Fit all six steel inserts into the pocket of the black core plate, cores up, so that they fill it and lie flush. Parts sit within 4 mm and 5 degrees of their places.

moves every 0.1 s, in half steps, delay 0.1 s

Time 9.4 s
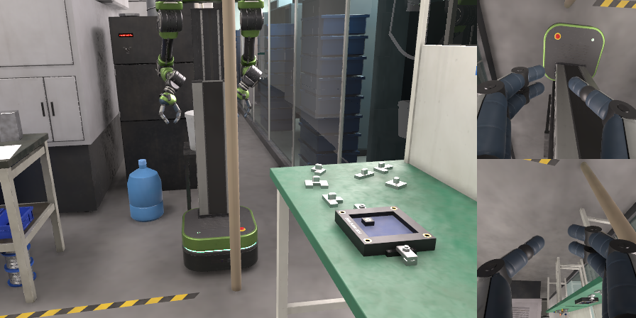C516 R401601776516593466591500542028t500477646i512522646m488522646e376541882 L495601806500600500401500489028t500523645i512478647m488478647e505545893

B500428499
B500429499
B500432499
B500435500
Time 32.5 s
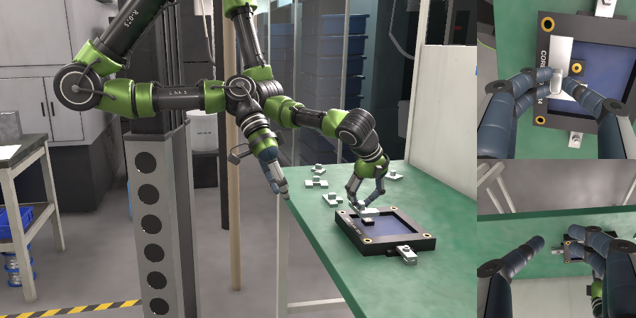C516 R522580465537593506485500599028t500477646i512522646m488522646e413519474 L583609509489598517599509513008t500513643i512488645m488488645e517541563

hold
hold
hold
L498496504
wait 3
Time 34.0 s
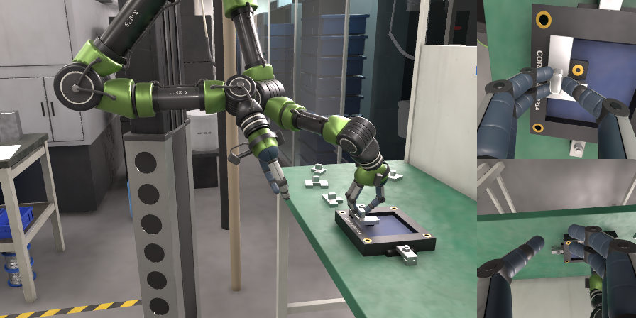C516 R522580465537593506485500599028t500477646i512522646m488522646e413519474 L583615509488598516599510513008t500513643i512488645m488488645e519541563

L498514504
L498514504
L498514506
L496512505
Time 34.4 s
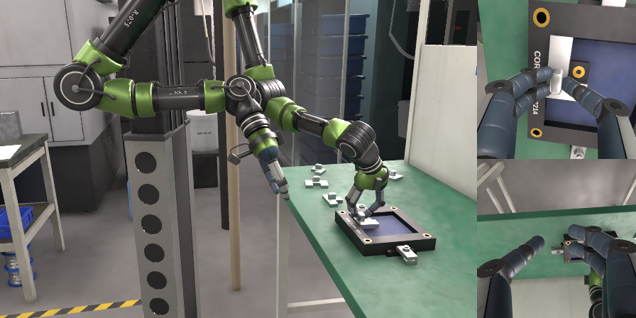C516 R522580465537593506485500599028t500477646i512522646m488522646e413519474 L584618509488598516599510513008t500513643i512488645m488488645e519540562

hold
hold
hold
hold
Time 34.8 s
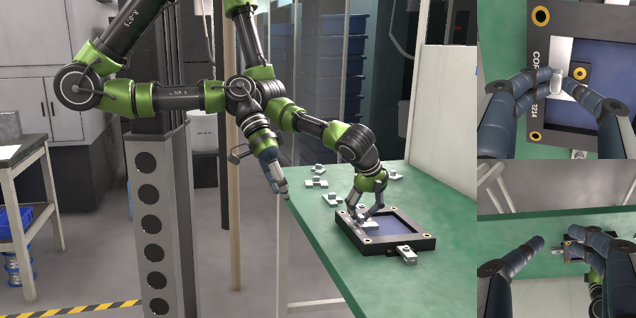C516 R522580465537593506485500599028t500477646i512522646m488522646e413519474 L583619509488598515599510513008t500513643i512488645m488488645e519540562

L498502504t500487494i500512495m500512495
Lt500499500i500501500m500501500
Lt500502500i500499500m500499500
L498500506t500503500i500497500m500497500
Lt500503500i500497500m500497500
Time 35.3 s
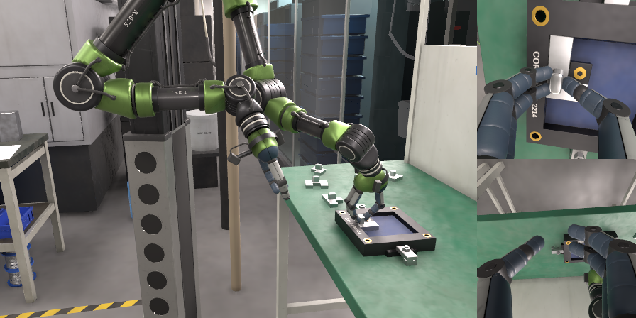C516 R522580465537593506485500599028t500477646i512522646m488522646e413519474 L583619509488598515599510513012t500515644i512486646m488486646e519540562

L498500504t500505500i500493500m500493500
Lt500507501
Lt500505502i500495501m500495501
Li500497501m500497501
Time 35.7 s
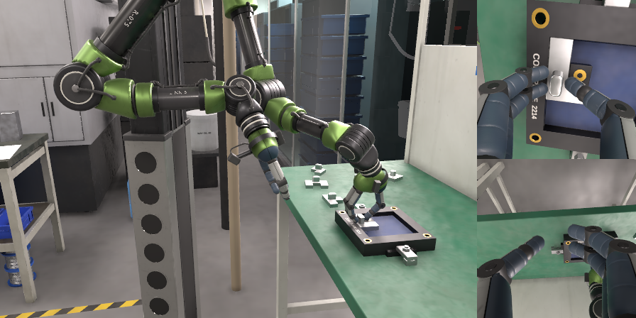C516 R522580465537593506485500599028t500477646i512522646m488522646e413519474 L583619509488598516599510513023t500521644i512481646m488481646e519540562

hold
Lt500502501
Lm500499500
hold
Lt500503500
L499490502
L499474502
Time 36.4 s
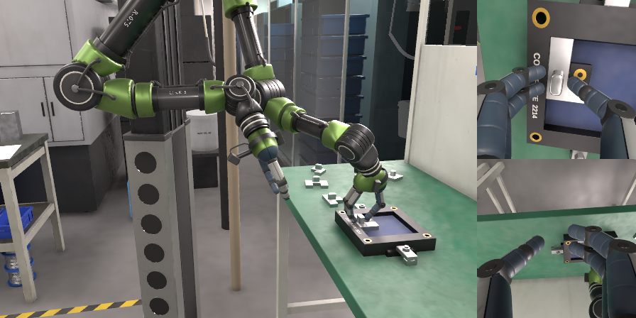C516 R522580465537593506485500599028t500477646i512522646m488522646e413519474 L583619509488598516599510513027t500522645i512479647m488478647e519541562

L500458509500498500500
L499448522498496499500t500499500
L498454549496492498500t500499500i500499500
L496466585494486499500
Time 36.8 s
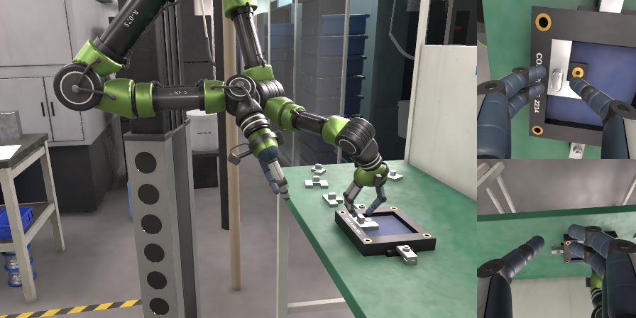C516 R522580465537593506485500599028t500477646i512522646m488522646e413519474 L583613511488598515599510514029t500524645i512479647m488478647e517542566

L494478619492480499500
L493482647490474498500
L493484661491472496500
L491488666489472495500
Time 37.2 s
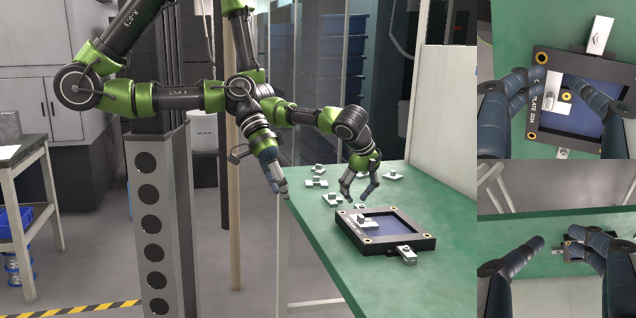C516 R522580465537593506485500599028t500477646i512522646m488522646e413519474 L583609529488599509597510524029t500524645i512478647m488478647e507545579

L493492667491472496500
L491494666491470496500
L491498666492470494500
L491500666492470494500
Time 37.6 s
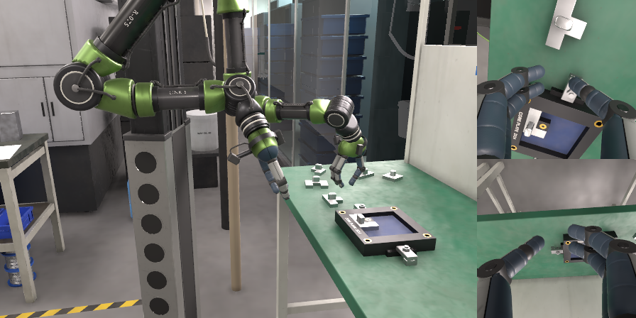C516 R522580465537593506485500599028t500477646i512522646m488522646e413519474 L582607556489599501592510539029t500524645i512478647m488478647e494546589

L493504667491470492500
L493506667491470492500
L493510667492470492500
L491512666492470492500
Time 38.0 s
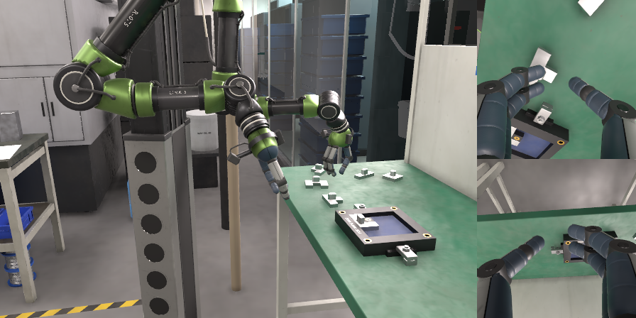C516 R522580465537593506485500599028t500477646i512522646m488522646e413519474 L581608582493599493584510553029t500524645i512478647m488478647e485545588

L493516667494472493500
L493518667493472491500
L494522665495472491500
L494526665495470491500
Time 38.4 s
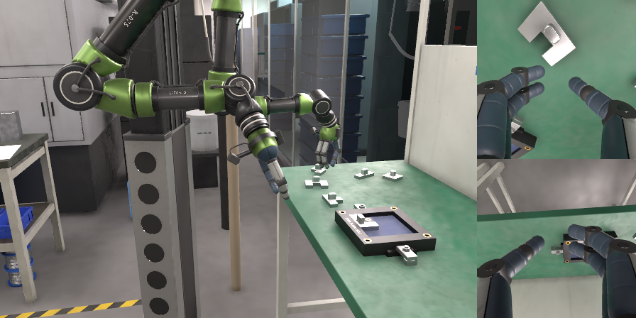C516 R522580465537593506485500599028t500477646i512522646m488522646e413519474 L581610609499599487575509565029t500524645i512478647m488478647e486545583

L493528661495472491500
R500500500 L494526654495472491500
L495524633497476492500
L497518603498482495500
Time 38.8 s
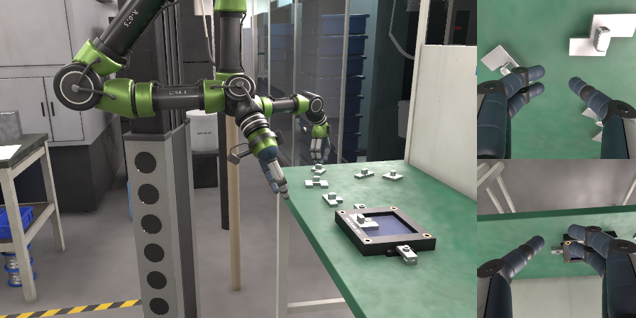C516 R522580465537593506485500599028t500477646i512522646m488522646e413519474 L580614634506598483564509576029t500524645i512478647m488478647e495546584

L497512566500488496500
hold
L499502513
hold
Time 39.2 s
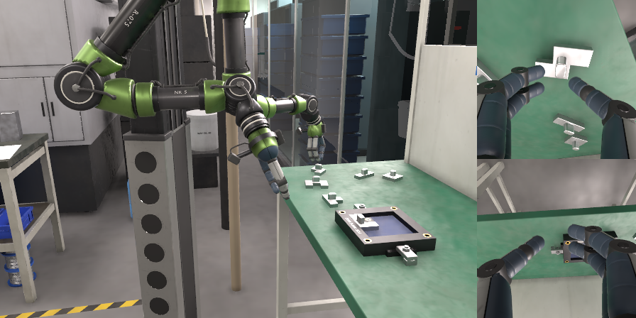C516 R522580465537593506485500599028t500477646i512522646m488522646e413519474 L580617645509598483559508580029t500524645i512478647m488478647e498546587

hold
hold
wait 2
L501500498
L502500496
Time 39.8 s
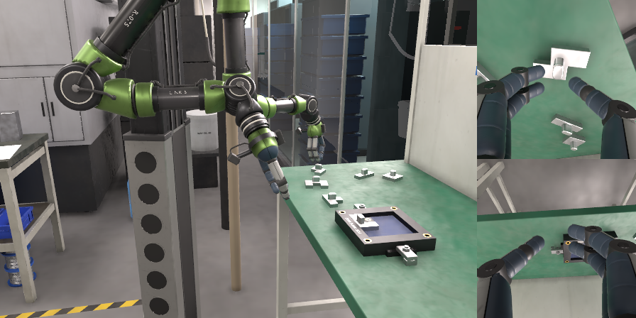C516 R522580465537593506485500599028t500477646i512522646m488522646e413519474 L580617645510598483559508580029t500524645i512478647m488478647e498546587

hold
hold
hold
hold
L500512500
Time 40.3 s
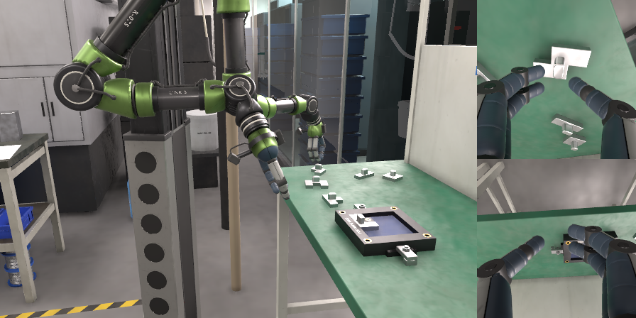C516 R522580465537593506485500599028t500477646i512522646m488522646e413519474 L580617645510598484559508580029t500524645i512478647m488478647e498546587

L500524500
L501534498
L501536498t500496500i500505500m500504500
L501530498t500488500i500512500m500511500
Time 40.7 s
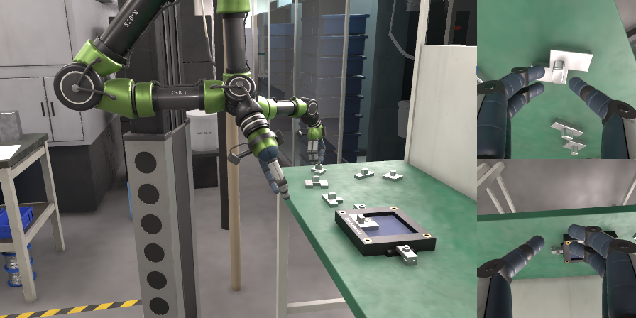C516 R522580465537593506485500599028t500477646i512522646m488522646e413519474 L580621645510598483559508580028t500523645i512478647m488478647e499546587

L498522499t500496499i500502499m500502499
L498512499t500487495i500510496m500511496
L498506499t500499500i500505500m500505500
Lt500490497i500509498m500508498
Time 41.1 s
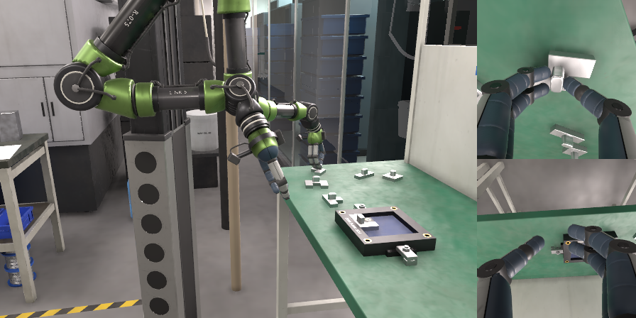C516 R522580465537593506485500599028t500477646i512522646m488522646e413519474 L580624645510598483559508580011t500514644i512486645m488486645e499546588

Lt500481491i500516494m500515494
Lt500471483i500523488m500522489
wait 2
Lt500473485m500522489
L498494499
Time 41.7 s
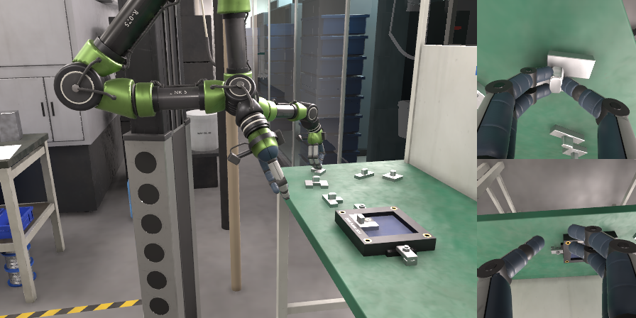C516 R522580465537593506485500599028t500477646i512522646m488522646e413519474 L580624645509598483559508580008t500513643i512488646m488488645e499546588

L498490499
L500478500
L500466500
L500456500
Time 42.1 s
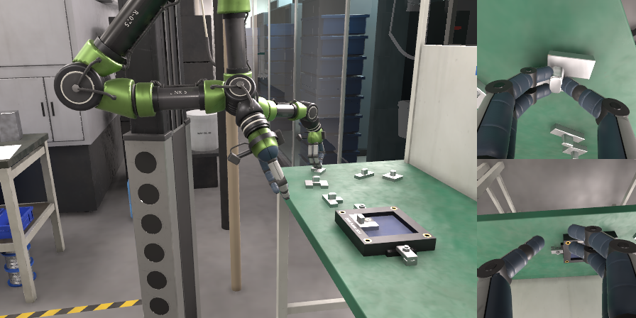C516 R522580465537593505485500599028t500477646i512522646m488522646e413519474 L580622645510598483559508580008t500513643i512488646m488488645e499546587

L498450499
L498452499
L500460500
L500474500
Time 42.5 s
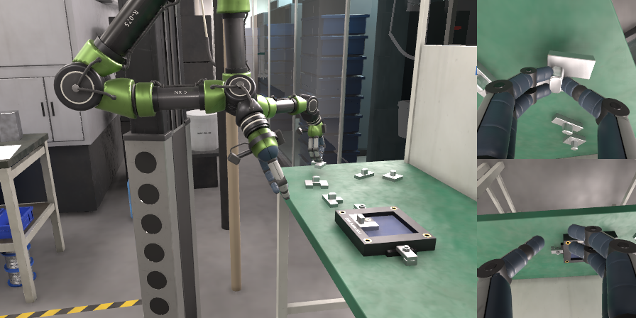C516 R522580465537593506485500599028t500477646i512522646m488522646e413519474 L580615645510598484559508580008t500513643i512488646m488488645e498546586

hold
hold
hold
L502492479500498500500
L507488455500494500500
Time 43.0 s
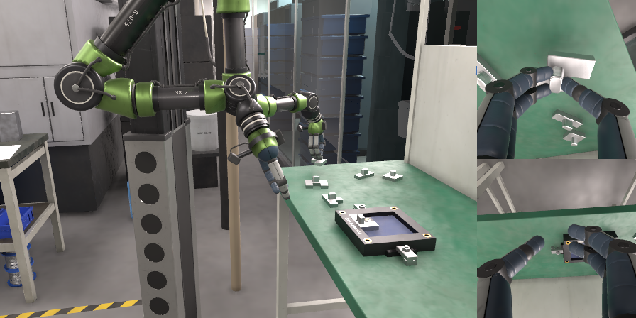C516 R522580465537593505485500599028t500477646i512522646m488522646e413519474 L580614645509598483559508580008t500513643i512488646m488488645e498546586

L510482417500488500500
L515478386500482500500
L519474360499478502500
L523472346500476500500
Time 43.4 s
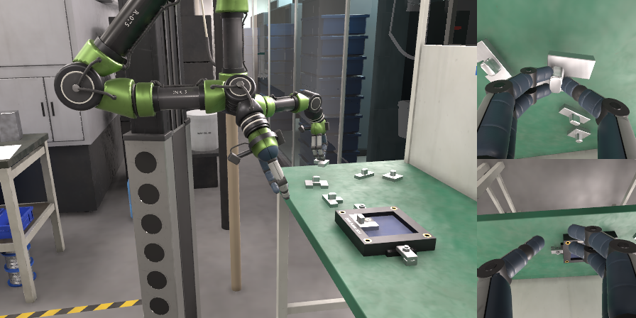C516 R522580465537593505485500599028t500477646i512522646m488522646e413519474 L582611632510598484553508584008t500513643i512488646m488488645e491546583

L524472340498476499500
L524476338498476499500
L525480337498474499500
L525482337497474501500t500474486i500523488
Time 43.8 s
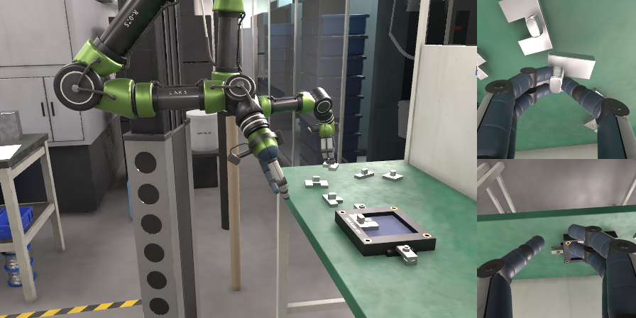C516 R522580465537593506485500599028t500477646i512522646m488522646e413519474 L586608606512598486542508591008t500513643i512488646m488488645e487545586

L526484335497474501500
L524486334497474501500
L524490334497474501500
L524494334497474501500
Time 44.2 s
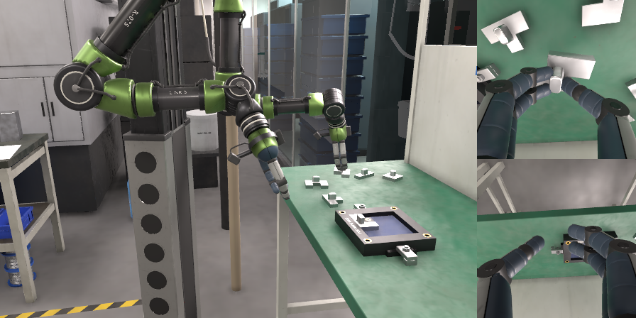C516 R522580465537593505485500599028t500477646i512522646m488522646e413519474 L590606580514598488528508596008t500513643i512488646m488488645e494546588

L524496334497476501500
L525498332497476501500
L525500332497476501500
L525502332497474501500
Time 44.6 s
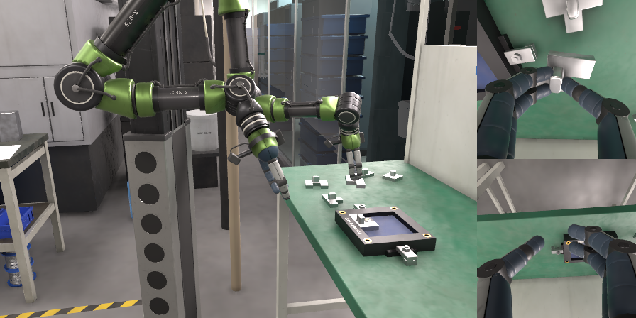C516 R522580465537593505485500599028t500477646i512522646m488522646e413519474 L594606553516598489514508599008t500513643i512488646m488488645e508545581

L524504334497474501500
L523504336497474501500
L521504346497476501500
L518506357497478501500
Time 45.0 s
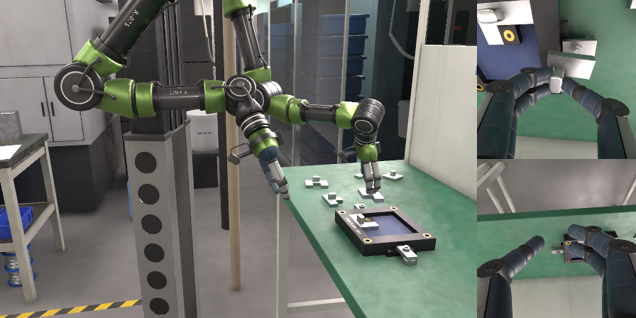C516 R522580465537593506485500599028t500477646i512522646m488522646e413519474 L598607526517598491500509600008t500513643i512488646m488488645e524540566

L513506390497484501500
L509506423498488499500
L505504459
L501500483
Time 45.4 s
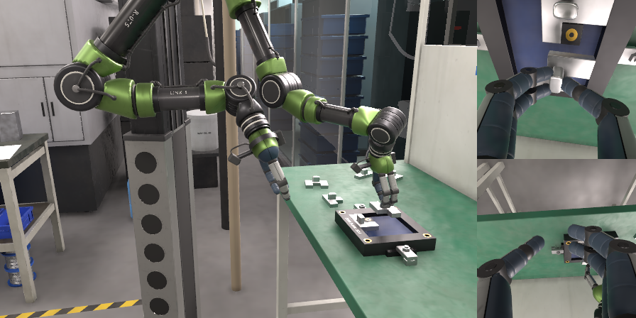C516 R522580465537593506485500599028t500477646i512522646m488522646e413519474 L600609508518598492490509599008t500513643i512488646m488488645e532533554

hold
hold
hold
hold
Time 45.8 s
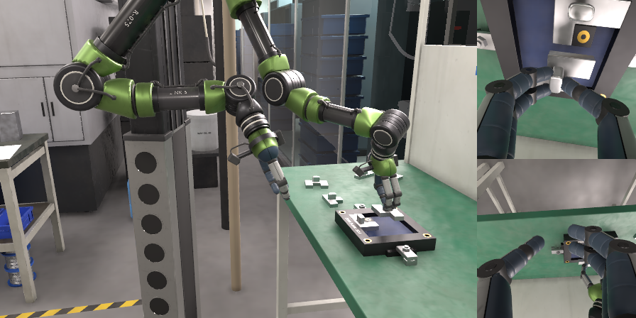C516 R522580465537593506485500599028t500477646i512522646m488522646e413519474 L600609507518598492490510599008t500513643i512488646m488488645e532533553

hold
hold
L497494503
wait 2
L498496504
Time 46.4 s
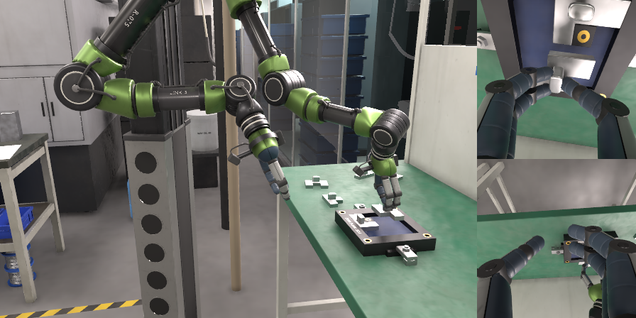C516 R522580465537593506485500599028t500477646i512522646m488522646e413519474 L600609507518598492490510599008t500513643i512488646m488488645e532533553

hold
hold
L499506502
L499516502499500502500t500475487i500524487m500523488
L501524503
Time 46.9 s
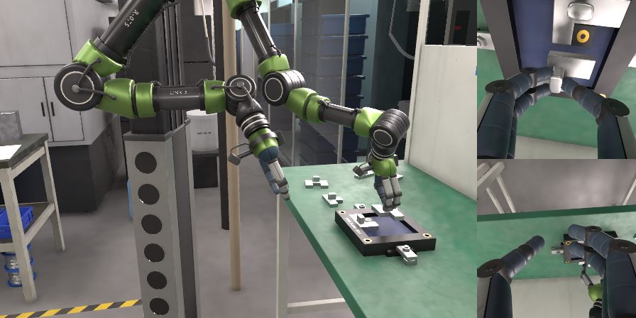C516 R522580465537593506485500599028t500477646i512522646m488522646e413519474 L601610507518598492490510599008t500513643i512488646m488488645e533533553

L501524503
L501522503
L499518502
L499514502
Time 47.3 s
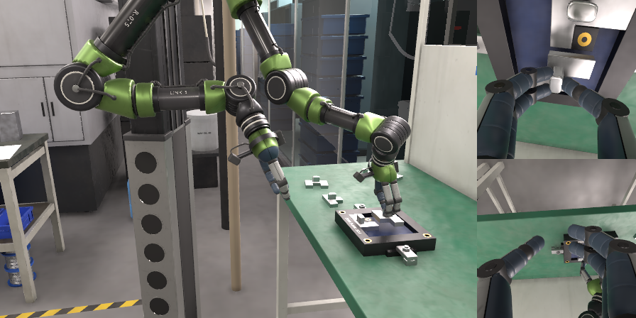C516 R522580465537593506485500599028t500477646i512522646m488522646e413519474 L601614507517598492490510599008t500513644i512488646m488488645e534532552

L497512501
L497514501
L496514500
L497514503
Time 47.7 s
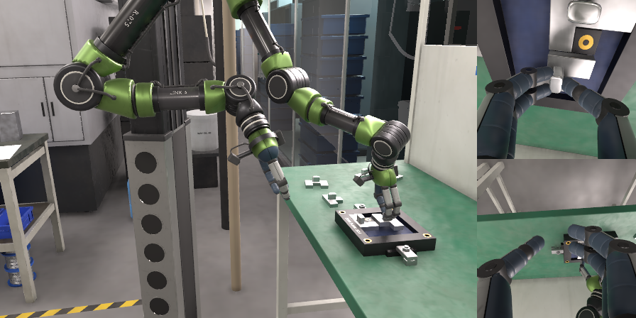C516 R522580465537593506485500599028t500477646i512522646m488522646e413519474 L601617507517598492490510599008t500513644i512488646m488488645e535531551

L497510503
L497506503
hold
hold
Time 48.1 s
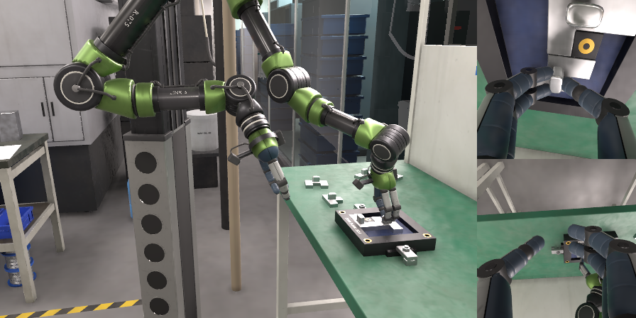C516 R522580465537593506485500599028t500477646i512522646m488522646e413519474 L601619507517598492490510599008t500513644i512488646m488488645e536530551

hold
R501500507500504500500 L499502502t500487494i500513494m500512495
R503500512500508500500 Lt500501500i500501500m500501500
R506502520500516500500 Lt500502500i500499500m500499500
R512502527499522502500 Lt500502500i500497500m500497500
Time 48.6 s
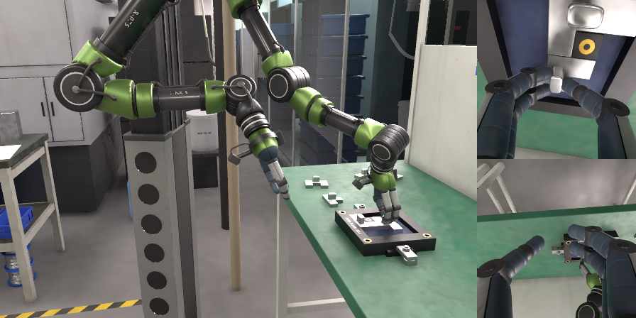C516 R522580466537593505487500599028t500477646i512522646m488522646e415520468 L601619507517598492490510599010t500514644i512487646m488487646e536530550

R518506538501532503500 Lt500503500i500496500m500496500
R526508551502542501500 L499498502t500506500i500493500m500493500
R532510566506550496500 L499482502t500507501i500493500
R536510579511554490500 L498464504t500505501
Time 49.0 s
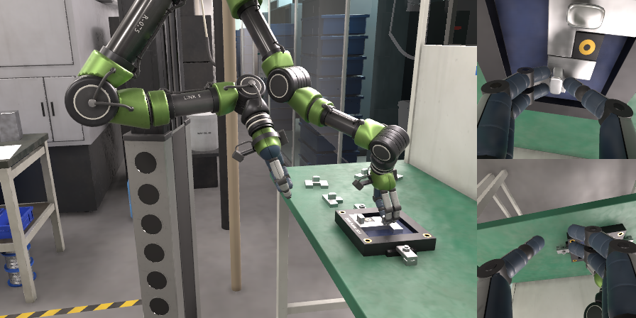C516 R526581471537593499506499600028t500477646i512522646m488522646e430529454 L601619507517598492490510599020t500519644i512482646m488482646e536530550

R535512585520550478500 L498452514500498500500i500497501m500497501
R533514584531544468500 L500448530t500502501m500498501
R533516580543544462500 L506458561500494496500
R534518578552548461500 L512470593497490492500m500499500
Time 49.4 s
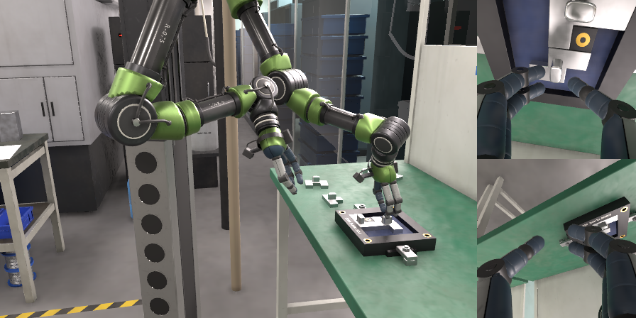C516 R532583484548588498531485594028t500477646i512522646m488522646e443534450 L601612509517598492489510599028t500523645i512478647m488478647e532534555

R536518579557558468500 L517480625495486487500
R537520580562566477500 L520484648495486482500
R539520580565574487500 L522486660495484476500
R540522583564578497500 L522490665496484474500
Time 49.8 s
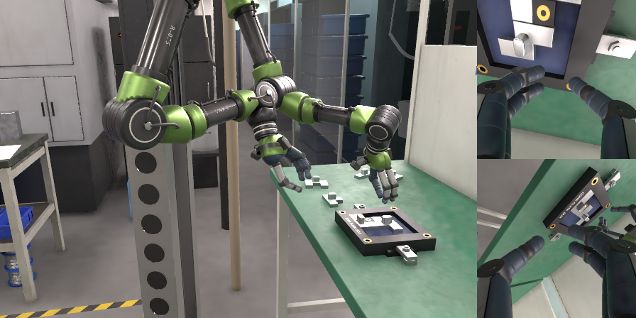C516 R539586497564577506552451570028t500477646i512522646m488522646e447537452 L605609529525596491483514598029t500524645i512478647m488478646e523541569

R543524586561582509500 L522494665498484475500
R544526589557582518500 L522496665501484478500
R551528594552582531500 L523500663505482485500
R555532600548580540500 L524504661506482492500
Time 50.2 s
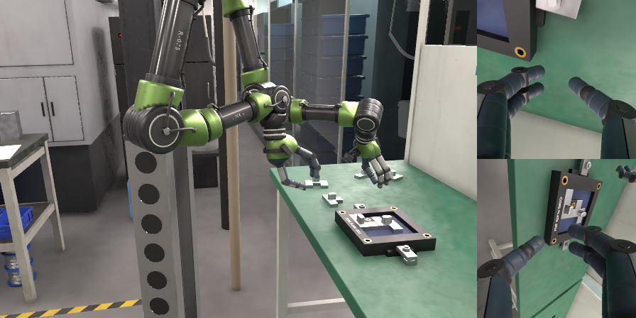C516 R546591511563578503576438521028t500477646i512522646m488522646e458542462 L609607555538592492477518596029t500524645i512478647m488478646e514545580

R559534606544578550500 L524508661509482500500
R560538607537578555500 L526512662508484506500
R560538609530580557500 L526516662508484512500
R559540606521582557500 L526518660507484514500
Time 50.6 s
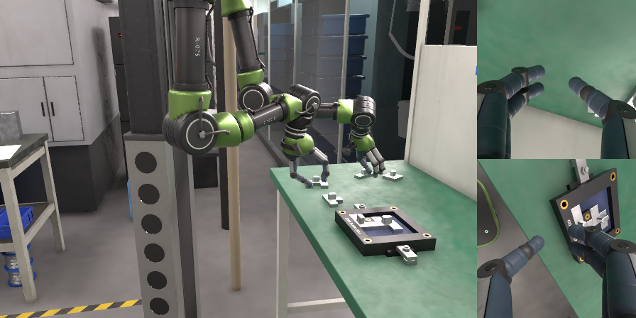C516 R556597527540591499587461471028t500477646i512522646m488522646e479546478 L614609581538592499468515593029t500524645i512478647m488478646e515545584

R555542605513584556500 L526520660504482515500
R556544603504586552500 L525524657503482514500
R556548603494590548500 L524524650502484512500
R556550603491592542500 L521524638503486508500
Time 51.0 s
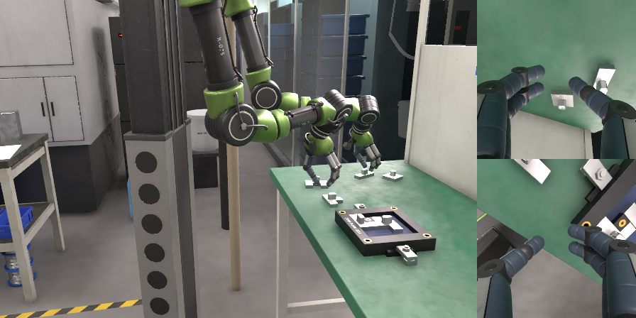C516 R565605544509599493571489431028t500477646i512522646m488522646e501542492 L619613607530595503458510590029t500524645i512478647m488478646e525542588

R552552601488592532500 L516518609503490503500
R547548592489586519500 L509514580502492501500
R535540574493570510500 L502506545
R525530552497552503500
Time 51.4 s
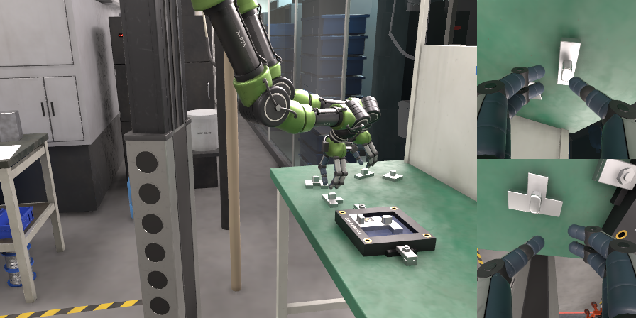C516 R573613560486598488531493405028t500477646i512522646m488522646e518534504 L622617625527596506453508588029t500524645i512478647m488478646e532540593

R512518527 L498496504503498499500
hold
R501502503502504496500
hold
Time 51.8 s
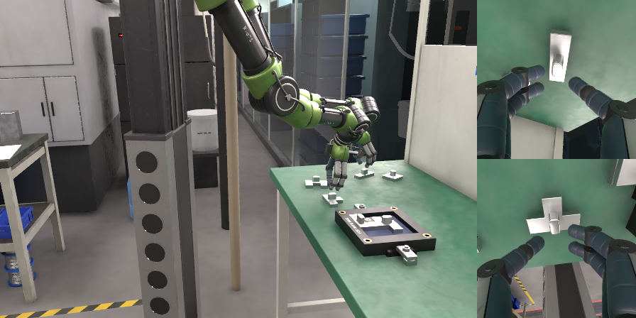C516 R576616565483598490514492401028t500477646i512522646m488522646e520532507 L622617626528596507452508587029t500524645i512478647m488478646e532540593

hold
hold
R496498498
hold
L495496496
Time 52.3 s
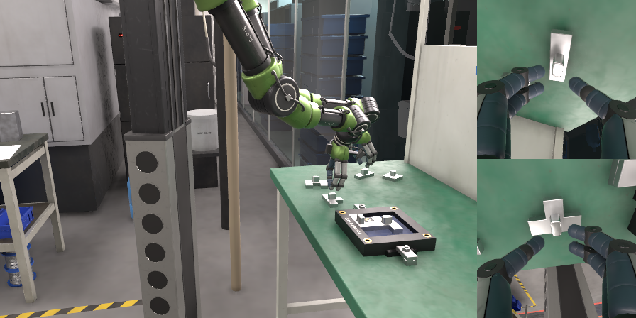C516 R576616566484598490513493401028t500477646i512522646m488522646e520532506 L622617626528596507452508587029t500524645i512478647m488478646e532540593

hold
hold
hold
hold
